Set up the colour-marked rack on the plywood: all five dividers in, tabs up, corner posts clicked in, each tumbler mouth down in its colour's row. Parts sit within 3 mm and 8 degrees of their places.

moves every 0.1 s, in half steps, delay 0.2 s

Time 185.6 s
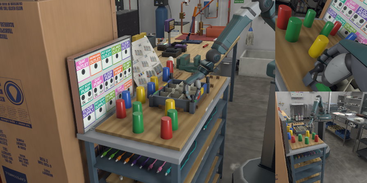C521 R567642586499597477400499500011t515532624i523558625m506559625e657532620

R501540496t503532486i496485494
R501540496
hold
hold
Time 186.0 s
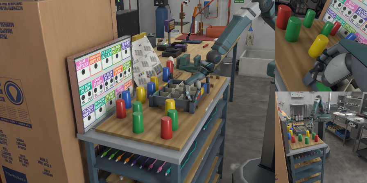C521 R567643586498597477400498500011t516532624i525557625m508559624e656532620

R501528496
R501516496
R501504496
R501496496
R501494498
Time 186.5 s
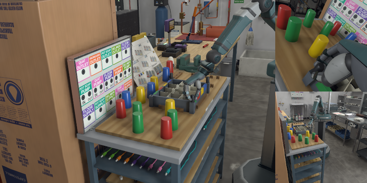C521 R567643586499597477400499500011t516532624i524558625m508559625e657532620

R501496498
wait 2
R501500498
R501502498t503524491i497488496m498487494
Rt501509498i499496499m499496499
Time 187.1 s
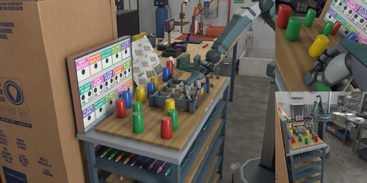C521 R567642586500597477400500500011t515532624i524558625m508559625e657532620

Rt500499500i500501500m500501500
Rt500497500i500503500m501504500
Rt500496500i500505500m501506500
Rt500495500i500507500m500508500
Rt500497500m499505500
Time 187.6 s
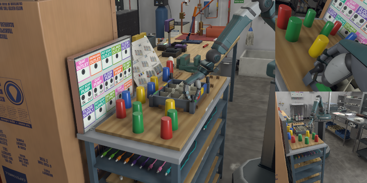C521 R567642586500597477400500500017t515529624i524561625m508562625e657532620

Rt500499500m498501500
R500496500
R499474502t500501500
R499448510502500501500t500498500i499502500m500502500
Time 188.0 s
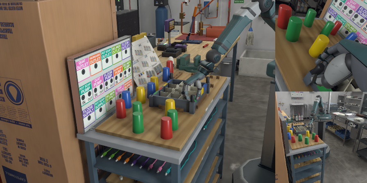C521 R567642586500597477400500500026t515526624i524567625m507567625e657532620

R495438539506500502500
R493444570509498503500
R489464589513498504500i500501500
R488482599515498505500
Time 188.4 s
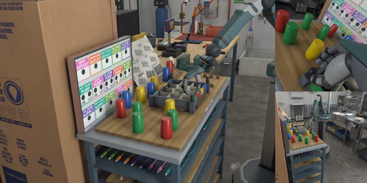C521 R566634590499598479400499500028t515525624i524568625m506568625e661527623

R486494603515498505500
R486500605515498505500
R486500605516498503500
R488500606518498504500
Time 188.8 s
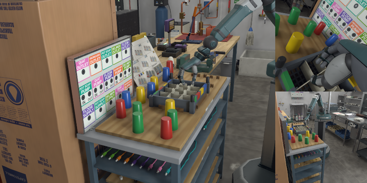C521 R564629613495599491400495498030t515524624i524569625m507569625e664524632

R488500606518498504500
R487500607516500501500
R485500607516500501500
R486502605516498501500
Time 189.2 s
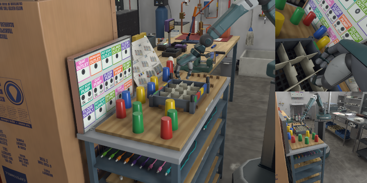C521 R561628635493600504400493496030t515524624i524569625m507569625e663524639

R488502606519498500500
R488500606519498500500
R488500606517498499500
R488502606517498499500
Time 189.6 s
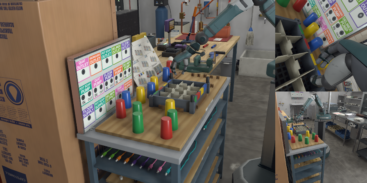C521 R559629655493599514400494494030t515524624i524569625m507569625e662526644

R488502606517496499500
R488506604518496498500
R487514601518496498500
R488526599518496498500
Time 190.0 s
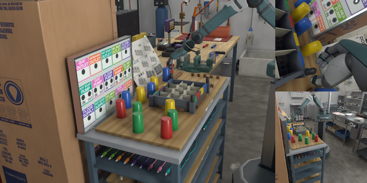C521 R556629681493596528400496491030t515524624i524569625m507569625e658531654

R489546589515496499500
R492562575513498498500
R494566549
R499556523504500499500
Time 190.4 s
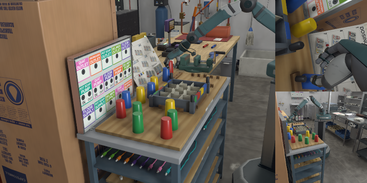C521 R553636701495592539401499488030t515524624i524569625m507569625e652540662

R502532507
hold
hold
hold
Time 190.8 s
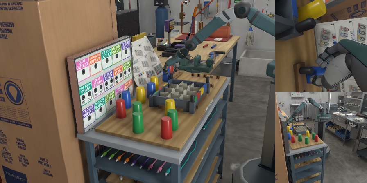C521 R553646706495591542401500488030t515524624i524569625m507569625e649544664

R498518499
R498536499
R498542499502498501500
R500538500
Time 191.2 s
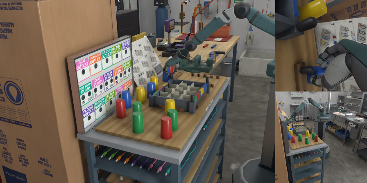C521 R553649706495591542401500488030t515524624i524569625m507569625e648547665

R500522500500500500500
hold
hold
Rt500505500i500495500m500495500
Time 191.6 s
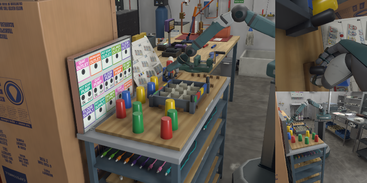C521 R553655706495591542401500487030t515524624i524569625m507569625e646549665

hold
Ri500495500m500495500
Rt500504500i500494500m500495500
Ri500495500m500495500
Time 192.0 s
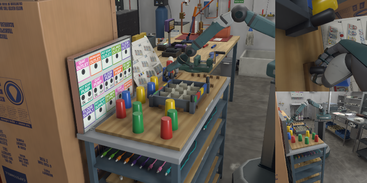C521 R552655706495591542401500487020t515529624i524564626m507564625e646550665

Rt500503500i500494500m500495500
Rt500499500i500499500
Rt501504499i500498499m500498499
Rt501509497i499497498m500498498
Rt501512497i499495498m500497498
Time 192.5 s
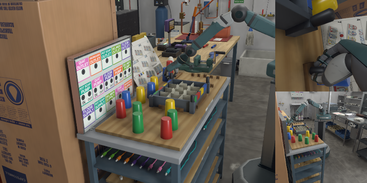C521 R552655706495591542401500487016t515529625i524560626m507559626e646549665

R500496500m499496498
R501470498
R499438496
R494414481500496500500
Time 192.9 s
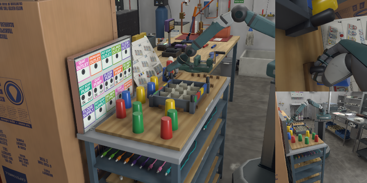C521 R552654706495591542401500487013t515532624i524560625m506560625e647548665

R487406462500494500500
R478416440500490500500
R472432421500486500500
R466450408500484500500
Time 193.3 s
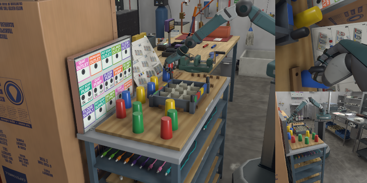C521 R551638702493591542401500485013t515532624i524560625m506560625e651540662

R462466401500484500500
R461478396500482500500
R462488394500482500500
R460494392500482500500
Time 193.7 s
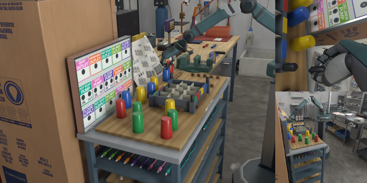C521 R542626681488590541404500472013t515532624i524560625m506560625e652537651

R460500392500484500500
R460502392498484499500
R460500392500484500500
R460500392500482500500
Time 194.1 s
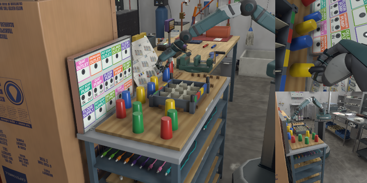C521 R534625658483591539408500460013t515532624i524560625m506560625e647540643

R460500392500484500500
R460504392499484502500
R462510394499484502500
R462526399499486502500
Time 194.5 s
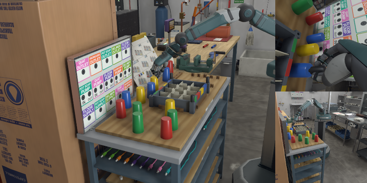C521 R525625635479591536414500449013t515532624i524560625m506560625e642548635

R466542408500488500500
R477554435500492500500
R489554465499496502500
R496532486499498502500
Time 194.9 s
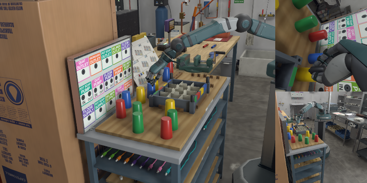C521 R517630617476591534419500441013t515532624i524560625m506560625e637559629

hold
hold
hold
R503504499
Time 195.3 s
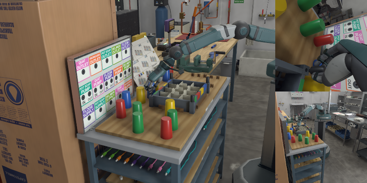C521 R516638612474591534420500440013t515532624i524560625m506560625e635566627

R503506497
R503506499
R500504500
R500506500
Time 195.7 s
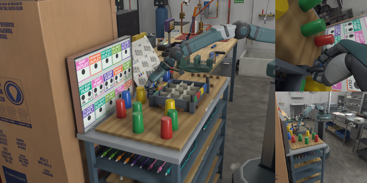C521 R516639612474591534420500439013t515532624i524560625m506560625e635565626

R500510500
R500512500
R500512500t500509497i499494498
hold
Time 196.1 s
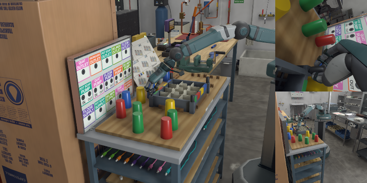C521 R516640612474591534420500439013t515532624i524560625m506560625e634567626

hold
hold
hold
R500508500t501512497i499493498m500494498
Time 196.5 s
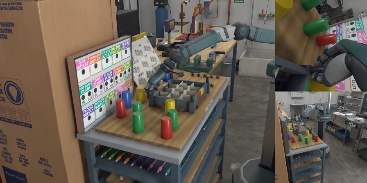C521 R516642612474591534420500439013t514532624i524559625m506560625e634567626

R500516500t503523492i498488496m500489495
R502522501t505532486i497484493m500485492
R502528501i497485494
R499536502t506532486i497485494m499485493
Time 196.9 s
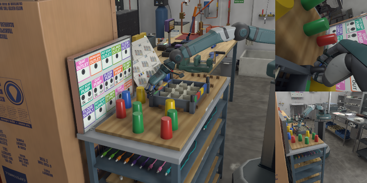C521 R516642612473590534420499439011t513533623i524558625m507559625e634568626

R501540503m498484493
R502542501
hold
hold
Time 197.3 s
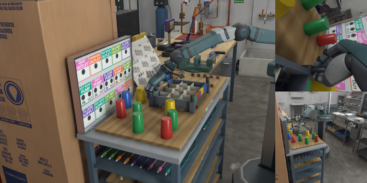C521 R516643612472590533420498440010t511532623i524556624m507559624e634568626

R499528502
R499516502
R501504503
R502496501
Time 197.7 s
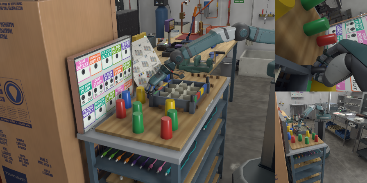C521 R516643612473590533420499440010t511532624i525556624m507559625e634568626

R502496501
R502496501
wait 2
R501500503
R501502503t504525491i497489496m499488494
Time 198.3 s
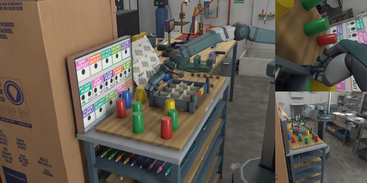C521 R516642612474591534420500440010t512532624i525557625m507559625e634567626

Rt501509498i499496499m499496499
Rt500499500i500501500m500501500
Rt500497500i500503500m500503500
Rt501496500i500505500m500505500
R500502500t502495500i500508500m500506500
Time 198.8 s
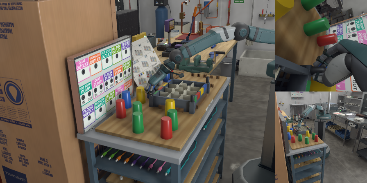C521 R516642612474591534420500439014t512530624i525558625m507561626e634567626

Rt502497500i499508500m500505500
Rt502499500i499504500m500502500
R500494500
R499470502
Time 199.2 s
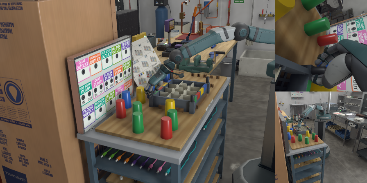C521 R516643612474591534420500439025t513526624i525566625m507567625e634568626

R502444507498502499500t501494500i500506501m500506500
R511436537494510498500t501485500i500516501m500516500
R520446572492520497500
R524464597489526496500
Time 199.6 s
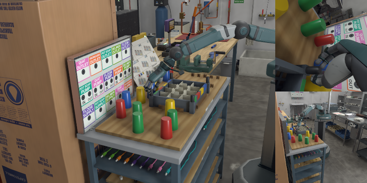C521 R516635613475591533419499441032t515523624i524571625m507571626e636561628

R526484604487530496500
R527496608487530496500
R526500610487530496500
R527500613487532496500
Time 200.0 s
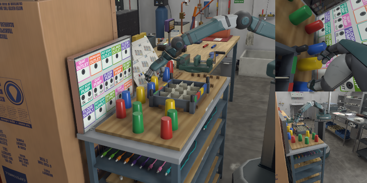C521 R521629631482594530411497455056t515512624i524582626m507583626e639553635

R527500613489532496500
R528498611488532498500
R528498611488532498500
R528500611488532498500
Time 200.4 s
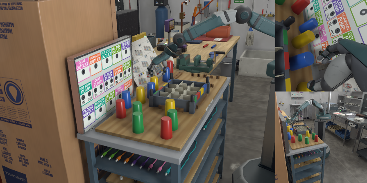C521 R529629657492597523402497481056t515511624i524583626m507583625e643547646

R527500613488532498500
R529500613488532498500
R530500611487532500500
R530500611487534500500
